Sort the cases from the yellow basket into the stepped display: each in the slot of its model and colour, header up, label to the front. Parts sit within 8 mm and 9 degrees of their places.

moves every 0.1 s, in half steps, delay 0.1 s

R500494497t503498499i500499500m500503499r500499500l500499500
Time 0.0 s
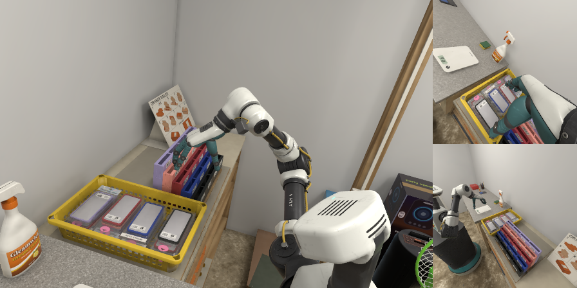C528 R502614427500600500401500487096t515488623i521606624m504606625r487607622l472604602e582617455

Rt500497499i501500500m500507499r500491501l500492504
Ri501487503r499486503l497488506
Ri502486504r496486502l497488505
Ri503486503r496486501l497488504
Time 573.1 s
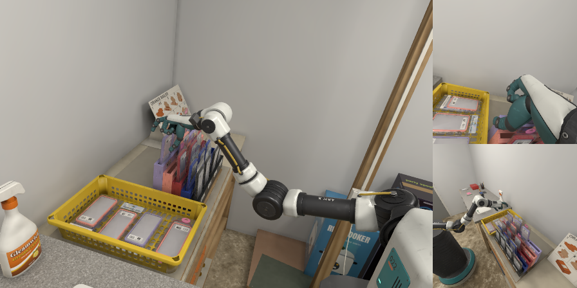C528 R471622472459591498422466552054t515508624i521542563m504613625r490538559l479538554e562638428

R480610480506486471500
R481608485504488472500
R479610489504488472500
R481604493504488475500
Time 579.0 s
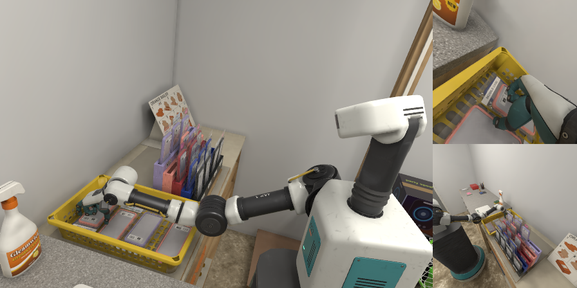C528 R418693448500600508401499515054t515508624i521542563m504613625r490538559l479538554e518650419

R500478494
R495470480497496500500
R489468461493494501500
R484468452490494501500
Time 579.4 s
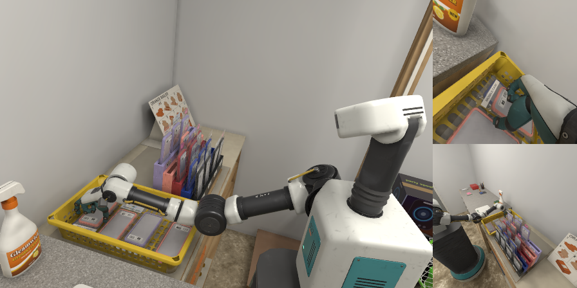C528 R417689445500600506401499514054t515508624i521542563m504613625r490538559l479538554e518649418

R486474454490496501500
R492482470493496501500
R498490486
hold
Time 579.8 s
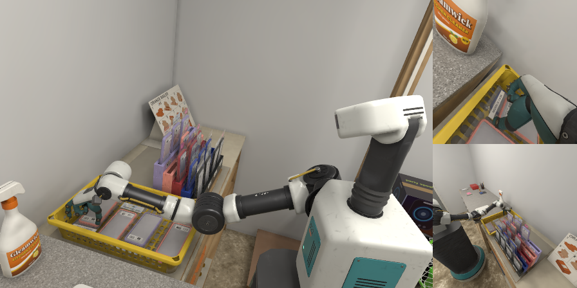C528 R415685437499600500401499510054t515508624i521542563m504613625r490538559l479538554e516645416

hold
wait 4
R501498499
hold
hold
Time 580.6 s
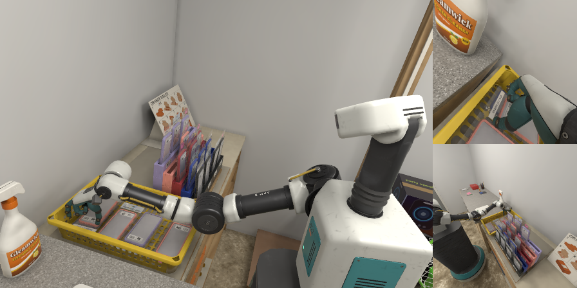C528 R414685438499600500401499510054t515508624i521542563m504613625r490538559l479538554e515645416

hold
Rt500501500m500495500
hold
Rm500495500
Rm500497500
hold
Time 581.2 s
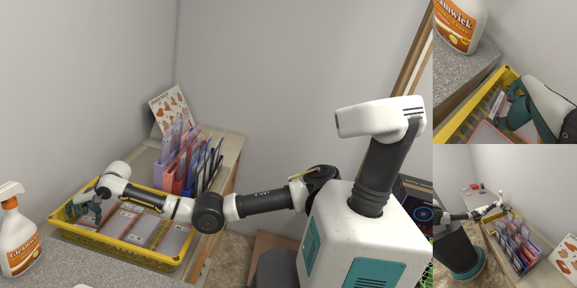C528 R414685438499600500401499510051t515509624i521542563m504607625r490538559l479538554e515645416

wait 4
R503502500
R503510500
R503522500
R501528499
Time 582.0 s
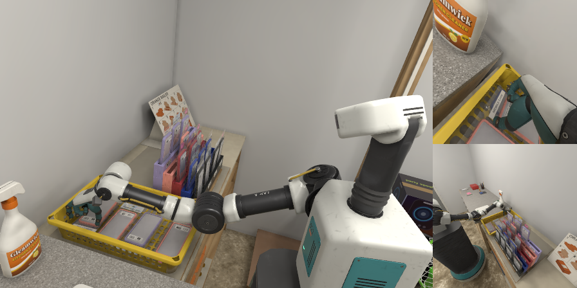C528 R414687438499600500401499510050t515509624i521542563m504606625r490538559l479538554e515645416

R501526499
R503520500
R503512500
R503506497
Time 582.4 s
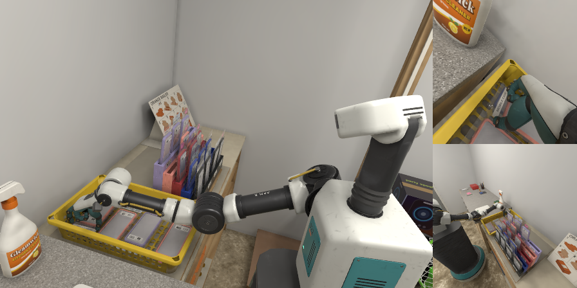C528 R414693438499600500401499510050t515509624i521542563m504606625r490538559l479538554e516646416

R502500496
hold
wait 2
Rt500506500m500489501
hold
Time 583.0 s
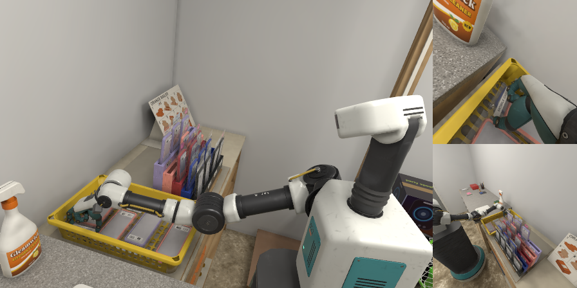C528 R414694438499600500401499510050t515509624i521542563m504606625r490538559l479538554e516646416

Rt500506500m500489501
Rt499507500m500489500
Rt499509500m500489500
Rt499511500
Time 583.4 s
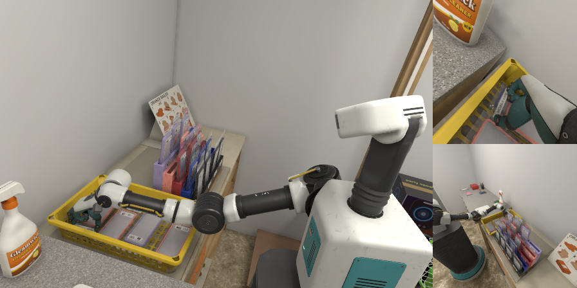C528 R414693438499600500401499510043t515512624i521542563m504598626r490538559l479538554e516646416

Rt499513500
Rt500515499
hold
hold
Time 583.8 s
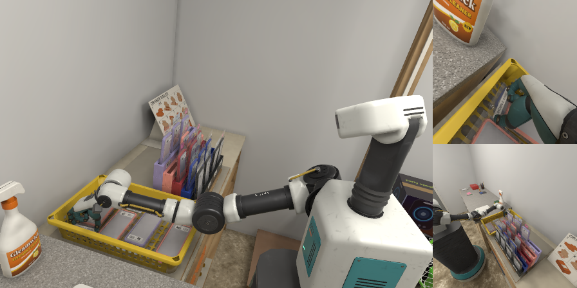C528 R414693438499600500401499510042t515513625i521542563m503598626r490538559l479538554e516646416

R503490500496500501500
R503478503489500502500
R503462506480500505500
R503452506473500506500
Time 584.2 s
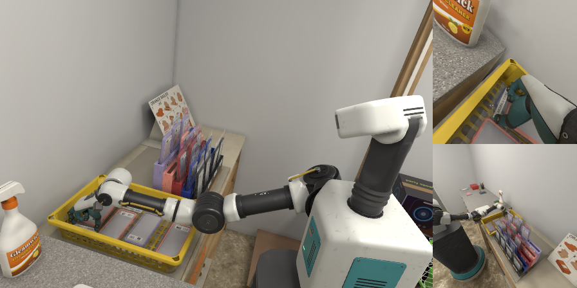C528 R414692438499600497401499511042t515514625i521542563m503599626r490538559l479538554e516646417

R503448503470500505500
R502446496468500507500
R499450490471500507500
R497456481473500506500
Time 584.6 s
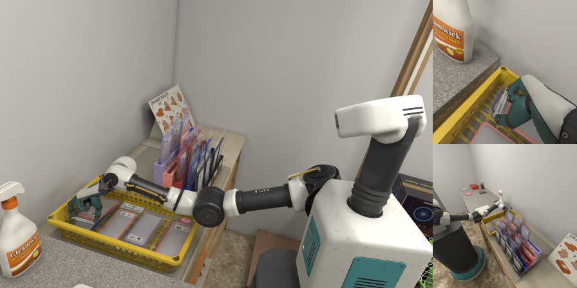C528 R414683438495597477401498511042t515514625i521542563m503599626r490538559l479538554e516645423

R493476468486500502500
R492494458499500501500
R495504467504500499500
hold
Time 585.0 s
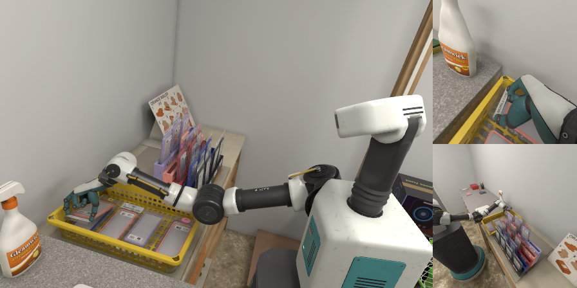C528 R412678433493594466401496511042t515514625i521542563m503599626r490538559l479538554e516644423

hold
R504498499
hold
hold
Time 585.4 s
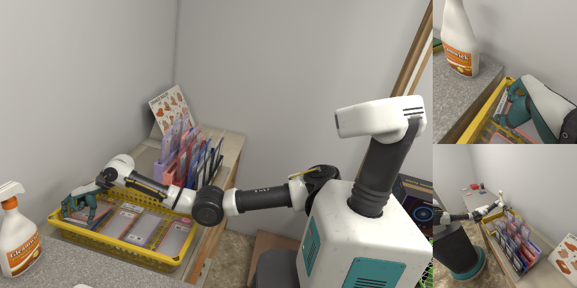C528 R412679431493594467401497511042t515514625i521542563m503599626r490538559l479538554e515644422

Rt501485499m500511498
Rt502481498
Rt504482498
Rt500492499m500508499
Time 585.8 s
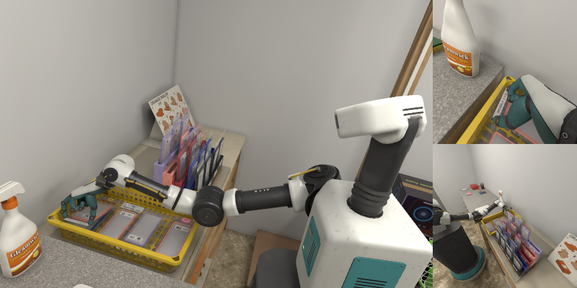C528 R412679431493594467401497511054t515505625i521542563m503606625r490538559l479538554e515644422

Rt498504500
Rt498507501m501503500
Rt499507500m501502500
Rt500504500
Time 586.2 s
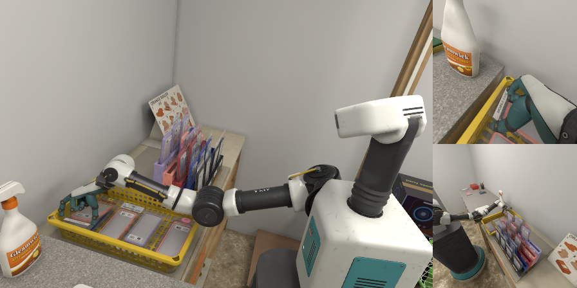C528 R412679431493594467401497511062t515501624i521542563m503613624r490538559l479538554e515644422

hold
hold
hold
R503496495507500499500
R503498492513500499500
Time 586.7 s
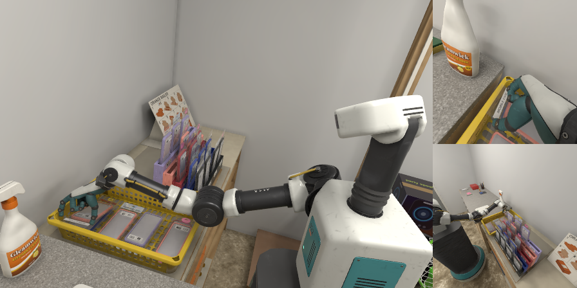C528 R412679431493594468401497511058t515505624i521542563m504615624r490538559l479538554e515644422

R503498489517498498500
R502500490519498497500
R502498487520498495500
R502500487520500495500
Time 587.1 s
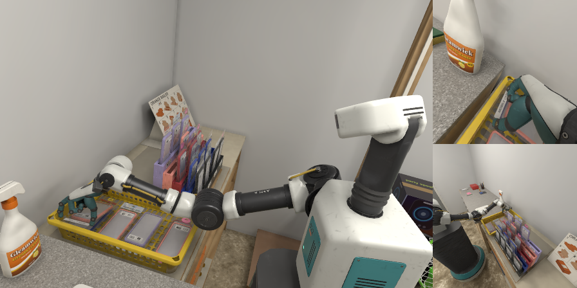C528 R412679430495598479401497510058t515505624i521542563m504615624r490538559l479538554e515644418

R503500489521500497500
R503502489520500495500
R503512492514498498500
R502520493507500499500
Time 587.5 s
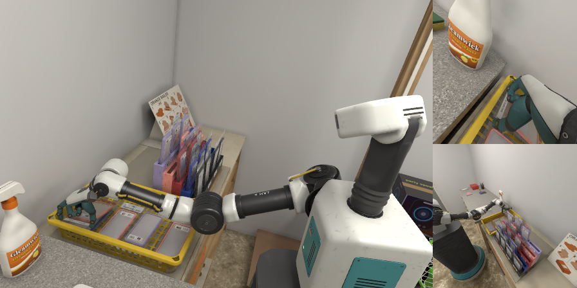C528 R412680429499600493400499509058t515505624i521542563m504615624r490538559l479538554e514643413

R503518497503500500500
hold
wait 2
Rt500511500m500491502
hold
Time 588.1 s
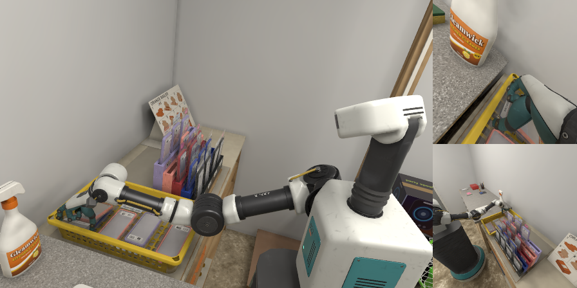C528 R412684429498600494400499509058t515505624i521542563m504615624r490538559l479538554e515644412

Rm500491502
Rt500504500m500491501
Rt499505500m499491501
Rt499508500
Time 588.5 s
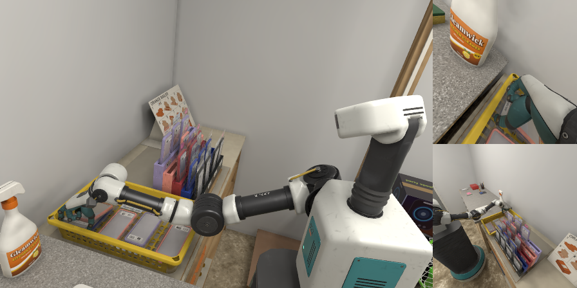C528 R412684429498600494400499509046t516514624i521542563m504606626r490538559l479538554e515644412

Rt498510500
Rt498512500
Rt499511499
hold
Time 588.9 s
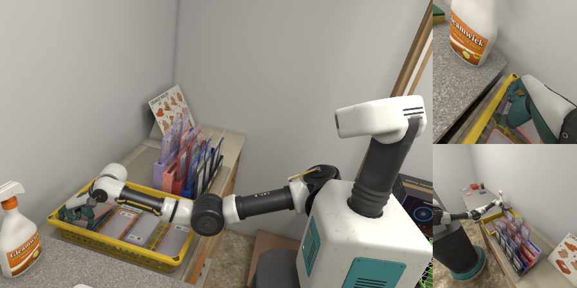C528 R412684429498600494400499509042t514516625i521542563m503604625r490538559l479538554e515644412

hold
R503490500
R503484503496500501500
R502474509491500502500
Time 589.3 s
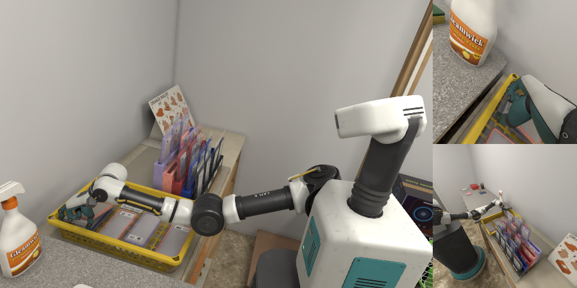C528 R412683429498600494400499509040t514519624i521542563m503606625r490538559l479538554e515644412

R504468513487500504500
R506458519480500505500
R509454525474500507500
R510448532470500511500
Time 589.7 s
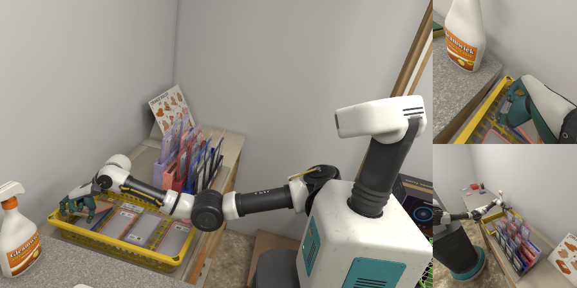C528 R413677432496598483400497510040t514519624i521542563m503606625r490538559l479538554e515644416

R511446536467500511500
R510440542464500511500
R512438543465500509500
R512442540470500508500
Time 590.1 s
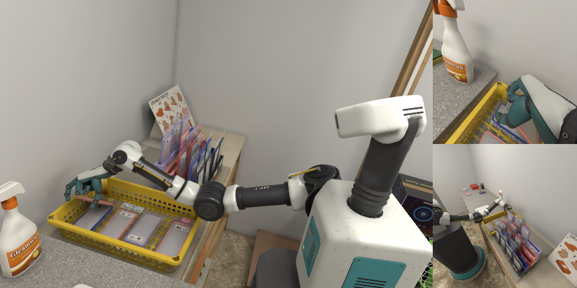C528 R414666439488591461401492511040t514519624i521542563m503606625r490538559l479538554e517643427

R511448536473500506500
R508450530477500504500
R508450527481500503500
R507446526486502502500
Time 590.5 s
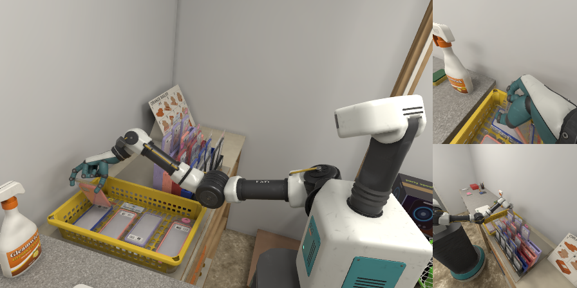C528 R415656446485582445401490512040t514519624i521542563m503606625r490538559l479538554e518639437

R506438527487504504500
R507426532489508502500
R508420542490512501500
R507412553492518500500
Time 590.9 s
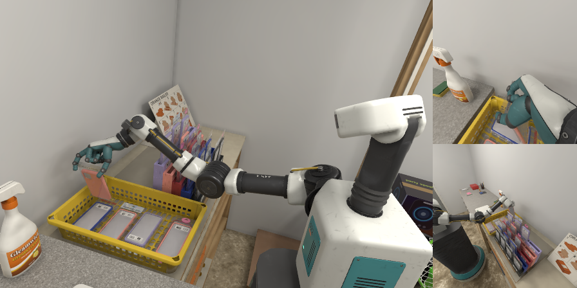C528 R416643452481577438402490517040t514519624i521542563m503606625r490538559l479538554e518634443

R506414564493524498500
R507418571496530498500
R507424580499534499500
R508432581500536500500
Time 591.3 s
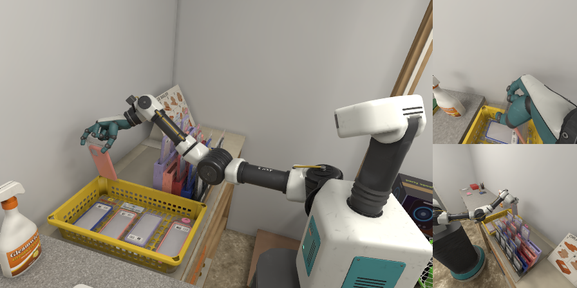C528 R417627466471574439407492535040t514519624i521542563m503606625r490538559l479538554e517624448

R510436583500538500500
R510446571500534500500
R509452561501530501500
R509466543501522501500
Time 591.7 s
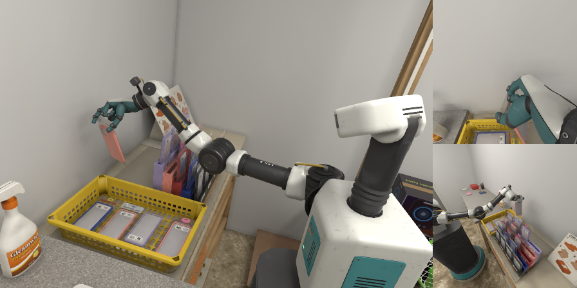C528 R417615483457574448418493556040t514519624i521542563m503606625r490538559l479538554e518616451

R506478524501514501500
R502490509
R503492500
hold
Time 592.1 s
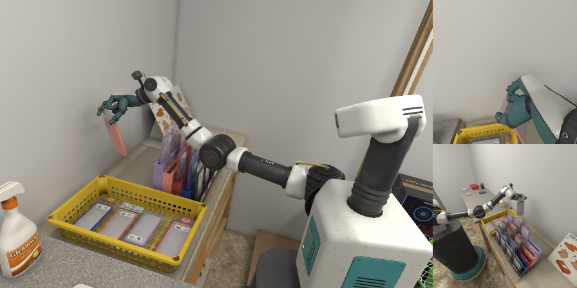C528 R418612489452574452423492563040t514519624i521542563m503606625r490538559l479538554e518613451

R504496496
hold
hold
hold
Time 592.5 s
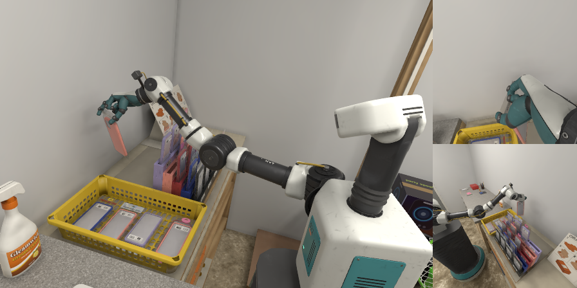C528 R418612489452574452423492563040t514519624i521542563m503606625r490538559l479538554e518613452

hold
hold
hold
hold
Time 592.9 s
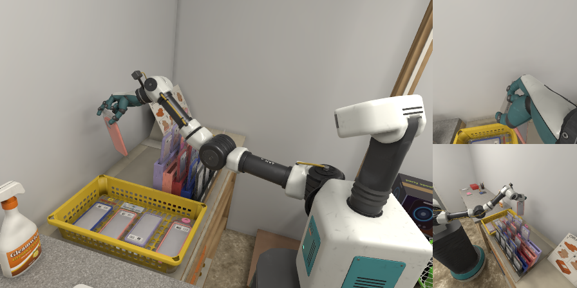C528 R418612489452574452423492563040t514519624i521542563m503606625r490538559l479538554e518613452

B496503500
B487510500
R509492492 B474519500
B465526500
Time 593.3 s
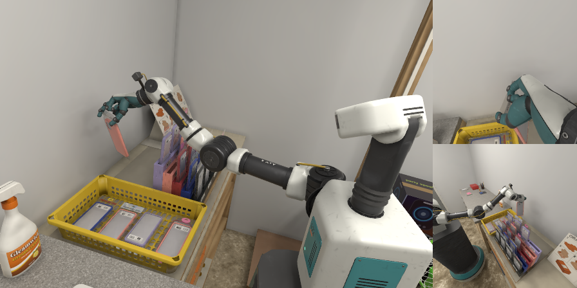C528 R419613487453574451423492563040t514519624i521542563m503606625r490538559l479538554e520613450

B463528500
R510492491 B470523500
B483513500
hold
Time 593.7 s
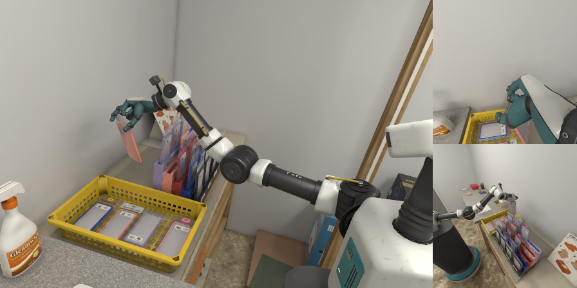C528 R436609472452574452423490563040t514519624i521542563m503606625r490538559l479538554e533614438

hold
R488508508
hold
hold
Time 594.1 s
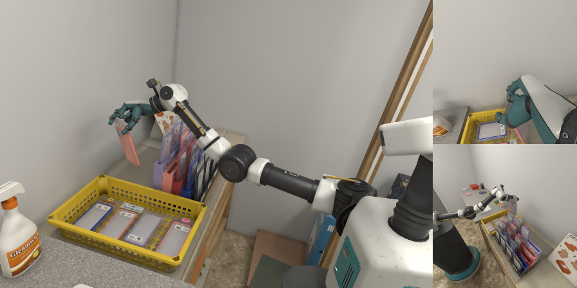C528 R432613475453574451423492563040t514519624i521542563m503606625r490538559l479538554e534613437

hold
hold
hold
hold
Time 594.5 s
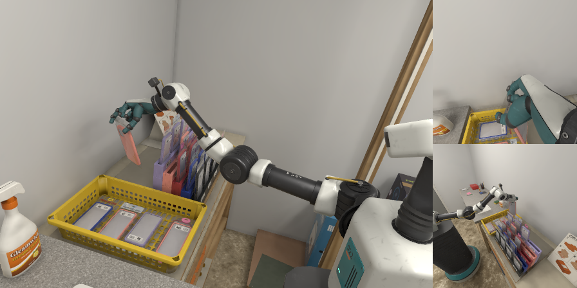C528 R434611473452574452423491563040t514519624i521542563m503606625r490538559l479538554e534614437

hold
R508486503501502501500
R513476512501506504500
R520458528501512510500
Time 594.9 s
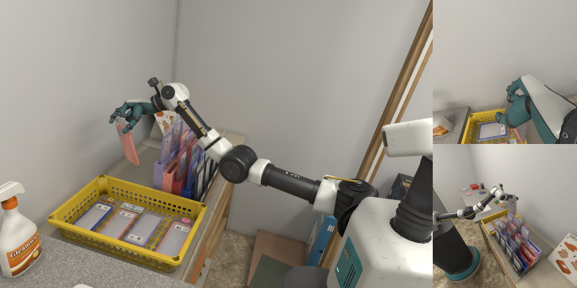C528 R434611475452574452424491564040t514519624i521542563m503606625r490538559l479538554e534613437

R525446542502516514500
R531432558503520516500
R535422566503522519500
R539416567503524521500
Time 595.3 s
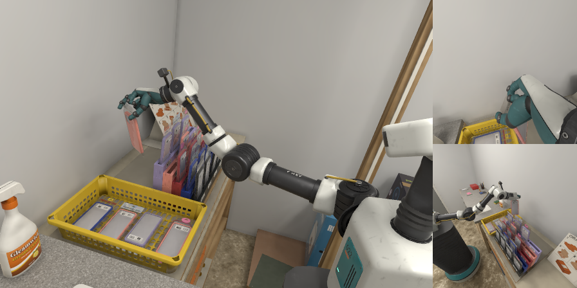C528 R438600485440569460433483572040t514519624i521542563m503606625r490538559l479538554e536614441

R539418564503522521500
R540420566505524520500
R540420566503524519500
R542422567503524519500
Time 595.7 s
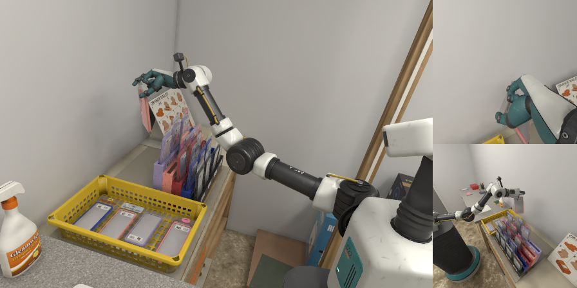C528 R445584500425560473449473582040t514519624i521542563m503606625r490538559l479538554e539610445

R544424568503524519500
R551430569502524517500
R556436568501524516500
R564444569499526514500
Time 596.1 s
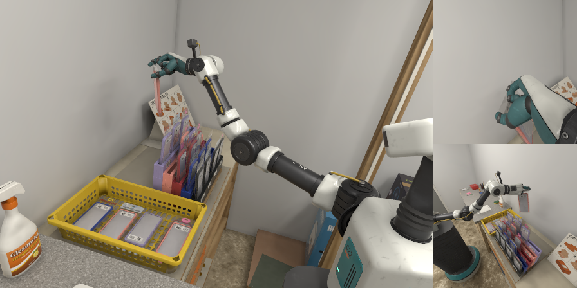C528 R453569515415551486466467588040t514519624i521542563m503606625r490538559l479538554e542604449

R570452569499526511500
R574466568497526508500
R578476570495524507500
R580492568493524507500
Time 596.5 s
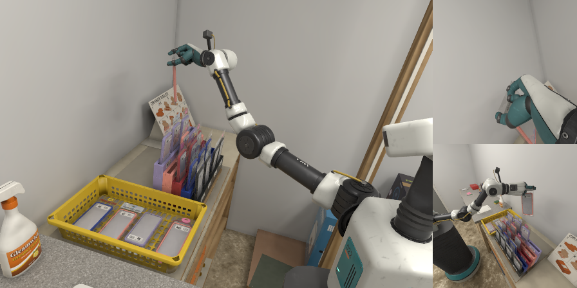C528 R467561530410544501485467593040t514519624i521542563m503606625r490538559l479538554e546600453

R580504568493526507500
R574520568493526507500
R568532570491524508500
R558548571490522509500
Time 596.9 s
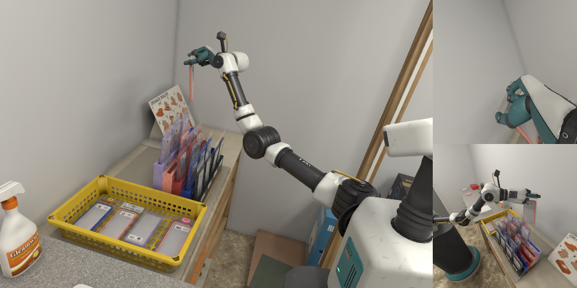C528 R482563546410540515503472596040t514519624i521542563m503606625r490538559l479538554e552603459

R550560571490522509500
R537568566488520511500
R531576561489520512500
R524572551491516511500
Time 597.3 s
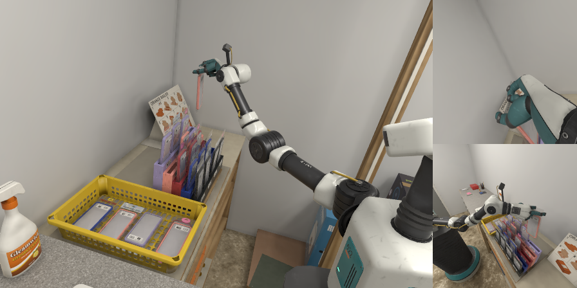C528 R491576561410535525519480596040t514519624i521542563m503606625r490538559l479538554e559609464

R518566541492514509500
R513544526494510508500
R508528512496506504500
R507510502
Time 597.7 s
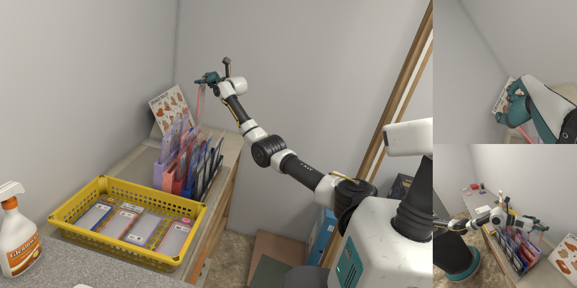C528 R494588570410531531528487595040t514519624i521542563m503606625r490538559l479538554e562614466

R506502497
R504498496500502500500
hold
hold
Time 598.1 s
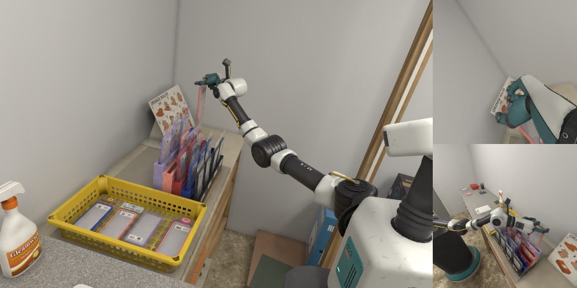C528 R494590571410531532530488595040t514519624i521542563m503606625r490538559l479538554e562614466

hold
hold
hold
hold
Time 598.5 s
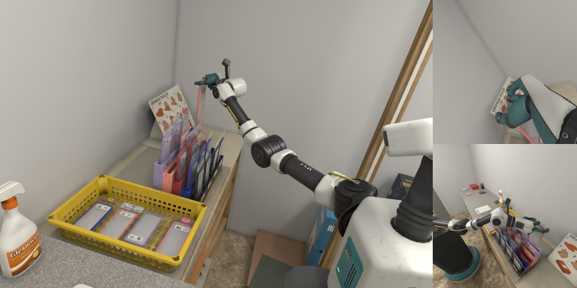C528 R494590571411531532530488595040t514519624i521542563m503606625r490538559l479538554e562614465

R505494493
hold
R505496493
hold
hold
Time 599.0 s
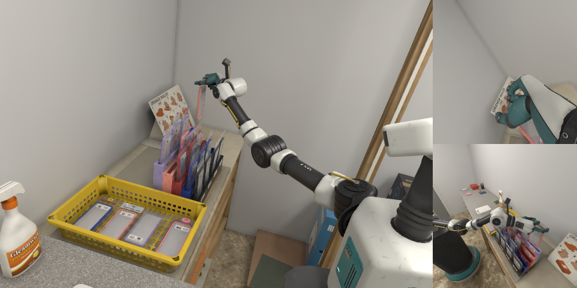C528 R494590570410531532530488595040t514519624i521542563m503606625r490538559l479538554e562614466

R505506493
R505516493501498501500
R503534489504498502500
R502546487507498502500
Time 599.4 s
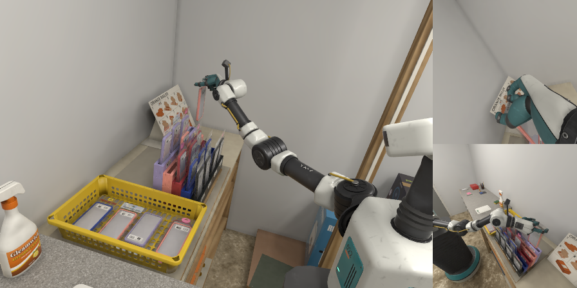C528 R494592570410531532529487595040t514519624i521542563m503606625r490538559l479538554e563617466

R502558485507498499500
R501560483507498499500
R501556483507500499500
R501546486507500499500
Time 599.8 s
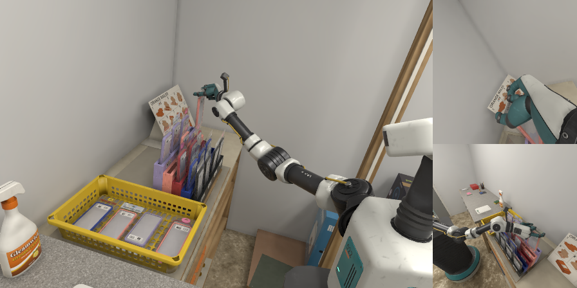C528 R494603568410530532528483594040t514519624i521542563m503606625r490538559l479538554e572628468

R501528489
R502516493503500500500
R503506495
hold
